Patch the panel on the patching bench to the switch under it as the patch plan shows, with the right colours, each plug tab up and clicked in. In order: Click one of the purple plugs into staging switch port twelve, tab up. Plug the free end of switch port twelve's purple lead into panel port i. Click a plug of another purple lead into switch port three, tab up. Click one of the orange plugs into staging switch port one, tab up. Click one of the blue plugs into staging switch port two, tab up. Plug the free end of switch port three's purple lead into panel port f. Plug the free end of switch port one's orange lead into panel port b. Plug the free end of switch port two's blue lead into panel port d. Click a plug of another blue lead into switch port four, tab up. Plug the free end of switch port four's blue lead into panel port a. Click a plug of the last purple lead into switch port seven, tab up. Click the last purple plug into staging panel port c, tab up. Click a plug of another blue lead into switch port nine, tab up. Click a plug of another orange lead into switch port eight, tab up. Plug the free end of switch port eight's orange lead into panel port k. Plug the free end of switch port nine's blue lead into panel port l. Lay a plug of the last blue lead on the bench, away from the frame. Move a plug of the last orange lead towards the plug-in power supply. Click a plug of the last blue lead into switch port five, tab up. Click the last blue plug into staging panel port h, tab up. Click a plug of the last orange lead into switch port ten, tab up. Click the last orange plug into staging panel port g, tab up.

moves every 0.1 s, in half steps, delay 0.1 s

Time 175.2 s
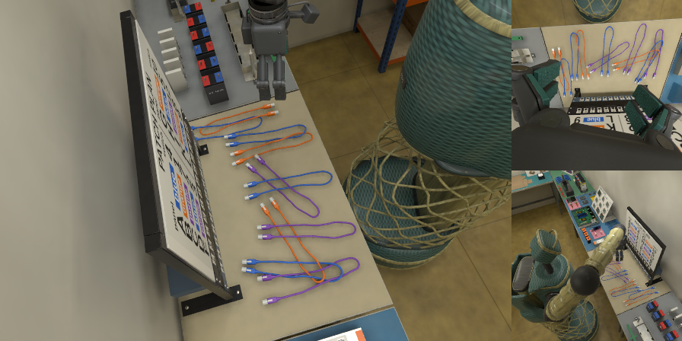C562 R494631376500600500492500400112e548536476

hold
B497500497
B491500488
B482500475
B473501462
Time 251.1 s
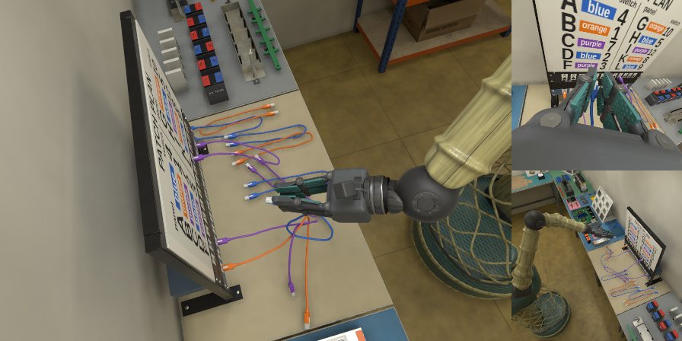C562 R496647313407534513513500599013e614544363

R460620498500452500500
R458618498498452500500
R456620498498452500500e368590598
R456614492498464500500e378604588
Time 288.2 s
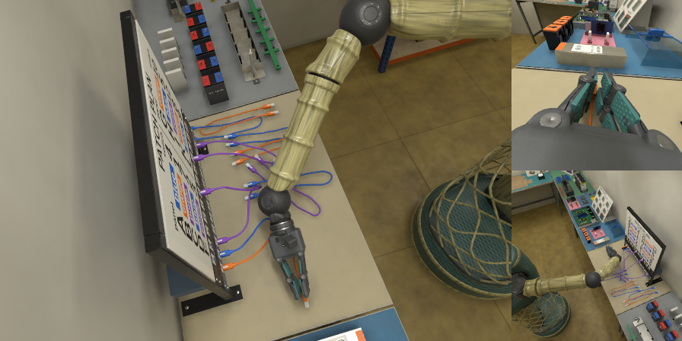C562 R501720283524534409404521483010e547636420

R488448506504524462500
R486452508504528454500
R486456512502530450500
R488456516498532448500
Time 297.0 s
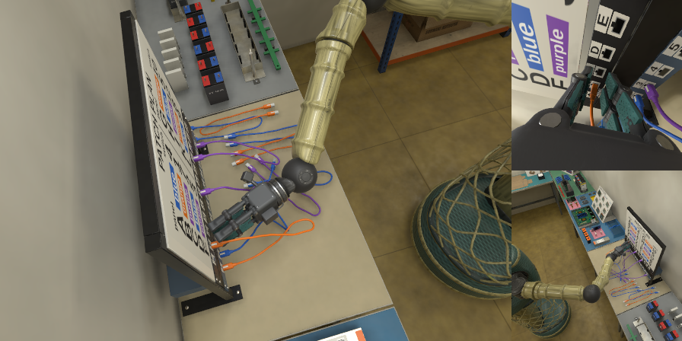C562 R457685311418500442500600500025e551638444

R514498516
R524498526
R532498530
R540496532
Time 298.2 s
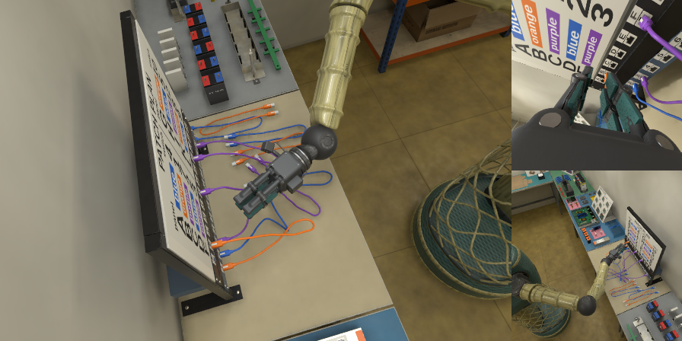C562 R475673326430501428487598513025e563631472

R518482516516478516500e520526542
R510490506508486512500
R510488508506488510500
R512488512506488510500
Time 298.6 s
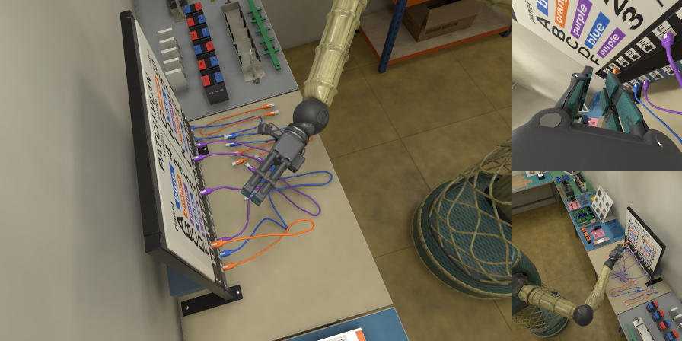C562 R479669329443502418472594521025e566636479

R512486508506488510500
R510490506508488510500
R510488504508488510500
R514488504506488510500e508542516
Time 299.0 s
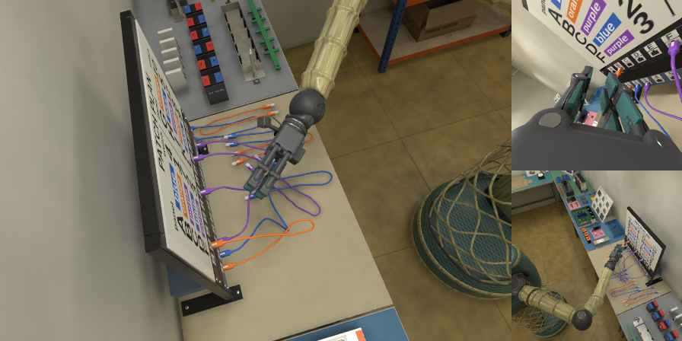C562 R481667331450503414464590524025e569641484

R512488506506488510500e510546520
R510490508508492510500e510518514
R510492506508494508500e506470506
R512488506508494508500e506438504
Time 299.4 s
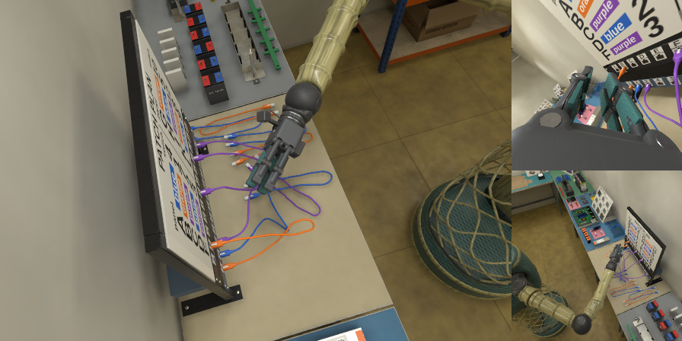C562 R483665333455504411457587525025e570647486

R512492506510494510500
R510492506510494510500
R508492508510494508500
R510492506510494508500
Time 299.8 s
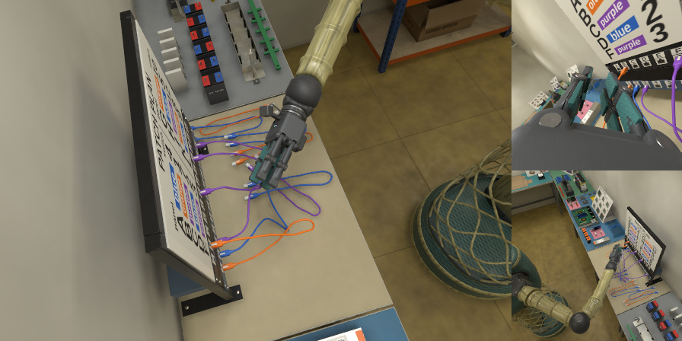C562 R485663334459507409450582529025e571636487

R512490504510494508500
R512492506510494508500
R510492508510494508500
R512494510518496510500
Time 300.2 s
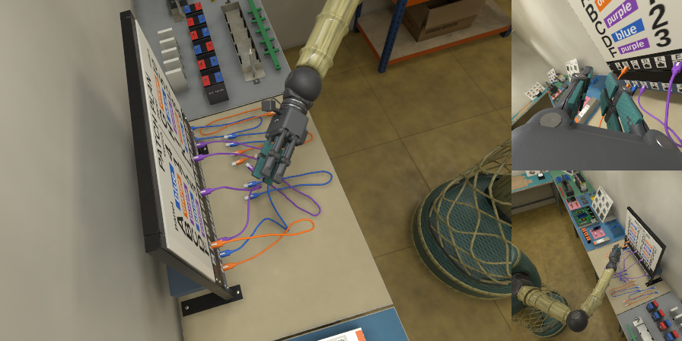C562 R487661336462511408444576532025e573625486

R516494510526498512500
R520492510530498514500
R520492512530498516500
R518494514532496516500
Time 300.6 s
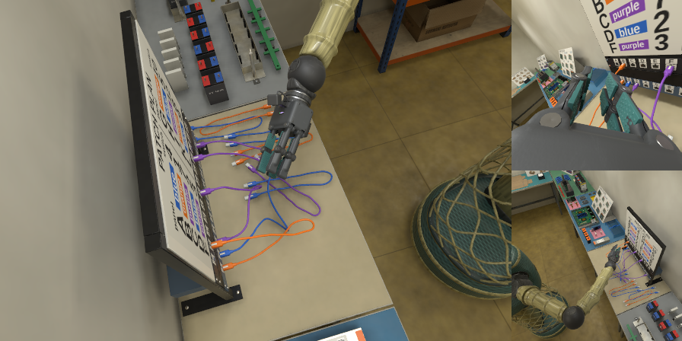C562 R491660339463524410436563544025e577606484

R520496518536494516500
R520494518538494518500
R524494516540496520500e542376440
R530500522546500522500e550372430
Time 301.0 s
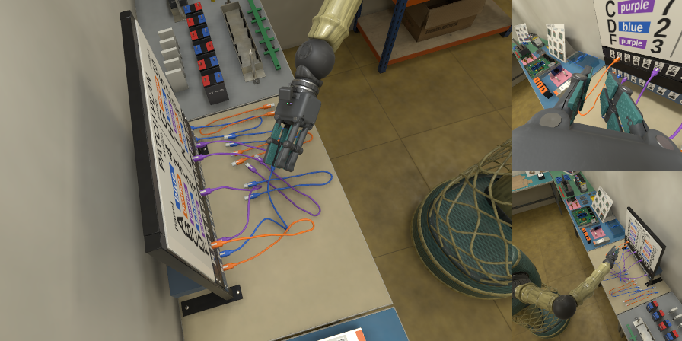C562 R495659343462542418427541555025e585581474

R534508530550506520500e560368420
R540516536544524514500e556396436
R542524538534542508500e542430454
R540536544528554502500e526450456
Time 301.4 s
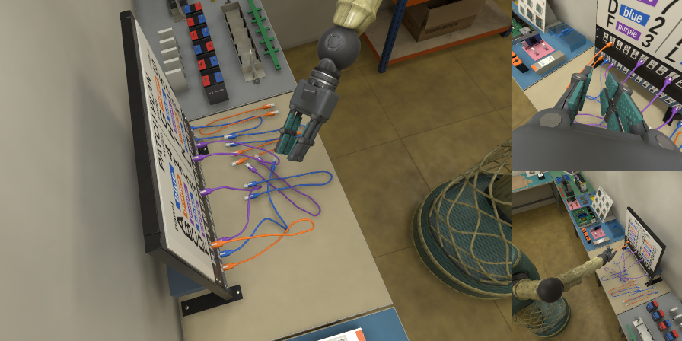C562 R502661350447559439431513572025e596561464

R536538542522558500500e514458440
R530536532516560500500
R524534524510564500500
R516536520506566502500e474484404
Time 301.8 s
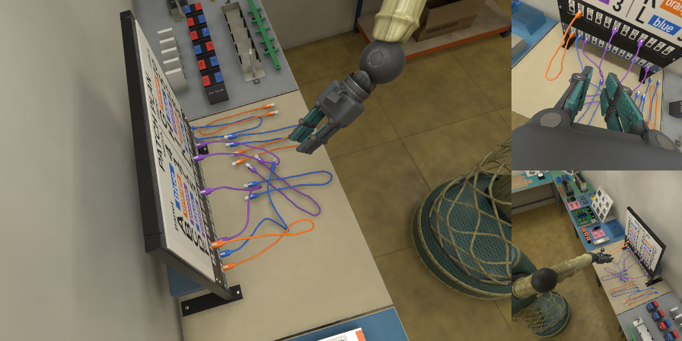C562 R509669359428565474467501594025e596555452

R510538516502566504500e468490390
R508536510502566506500
R510534510502566506500
R508534510502566506500
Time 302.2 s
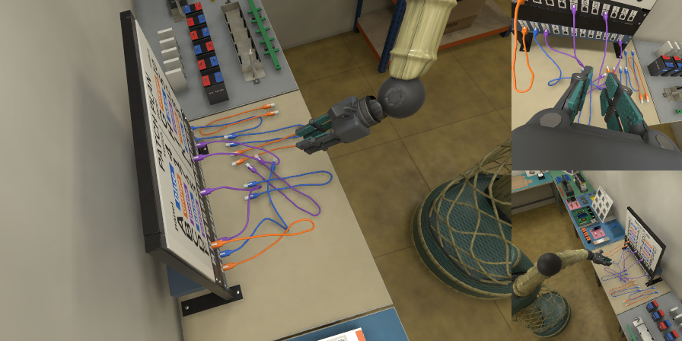C562 R511676363423562511515500599025e589553429

R506536512502566506500
R506538510504566504500
R506538510504566504500
R504536510504566504500e472536392
